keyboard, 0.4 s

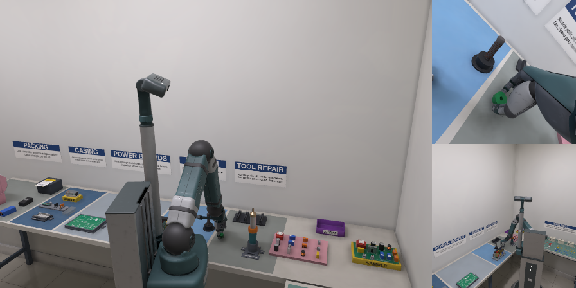R 1 950 1496, 0 100 0, 33 0 94, 15, tips 16 24 124, 16 65 125, 6 44 71. Base. Camera 969, -1 29 96, 100 3 0

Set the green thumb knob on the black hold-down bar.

> r65 x15 middle 0 0 -3
